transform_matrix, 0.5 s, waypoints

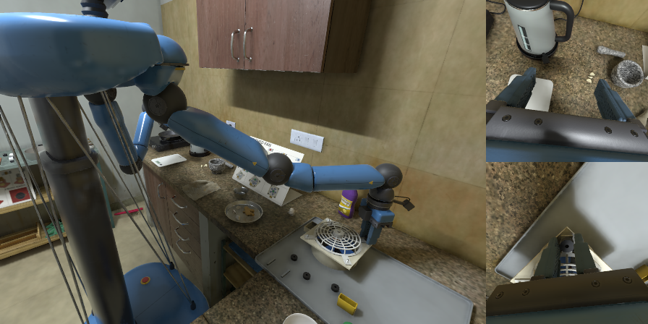R 444 -737 822, 0 0 -100, -71 -71 0, 25. L 513 338 957, 70 -12 -71, -16 -99 0, 94. Base. Camera -283 -775 1326, 73 57 -39, 63 -78 3
right matrix: 0.708 -0.706 -0.003 0.444 -0.706 -0.708 0.002 -0.737 -0.003 0.001 -1.000 0.822; gripper: 0.025
left matrix: 0.696 -0.164 0.699 0.513 -0.114 -0.986 -0.118 0.338 0.709 0.002 -0.706 0.957; gripper: 0.094
base: 0.000 0.000 0.000

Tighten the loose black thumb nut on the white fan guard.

right matrix: 0.942 -0.337 -0.002 0.444 -0.337 -0.942 0.000 -0.737 -0.002 0.001 -1.000 0.840
left matrix: 0.696 -0.164 0.699 0.512 -0.114 -0.986 -0.118 0.338 0.709 0.002 -0.705 0.957
base: 0.000 0.001 0.000
